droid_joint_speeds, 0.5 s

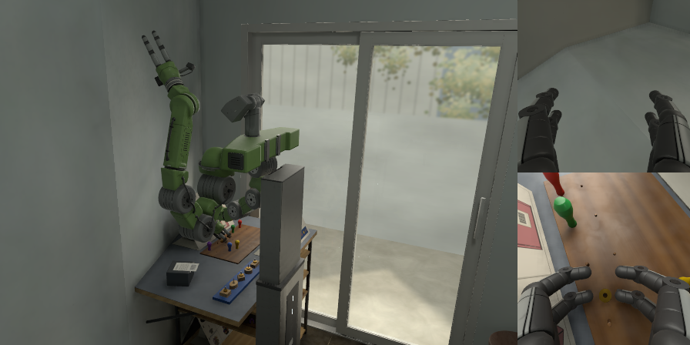R joints 19 5 37 36 -4 -98 -141, 450 -470 25, -21 -52 -83, -93 37 0, 29, tips 18 -23 131, 18 23 130, -18 23 131, -18 -23 130. L joints 85 47 86 63 -99 51 -135, 263 286 1102, 66 -31 68, 26 -76 -60, 126, tips 18 74 147, 18 -74 147, -18 -74 147, -18 74 147. Torso joints 816. Base. Camera -709 1454 1099, 42 -86 -28, -90 -44 2

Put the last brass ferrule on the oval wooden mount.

[0.00, 0.01, -0.02, -0.01, -0.02, 0.03, 0.00, 0.77, 0.000, 0.000, 0.000, 0.000, 0.000, 0.000, 0.000, 0.000, 0.000, 0.000, 0.000, 0.000, 0.00, 0.00, 0.00, 0.00, 0.00, 0.00, 0.00, 0.00, 0.000, 0.000, 0.000, 0.000, 0.000, 0.000, 0.000, 0.000, 0.000, 0.000, 0.000, 0.000, 0.000, 0.000, 0.000, 0.000]
